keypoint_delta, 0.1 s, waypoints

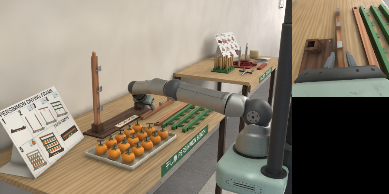R 18 659 1941, 36 71 61, 86 0 -51, 36. Base. Camera 714, 0 29 96, 100 0 0

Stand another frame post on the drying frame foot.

R518533530498500500498501501 B500500500
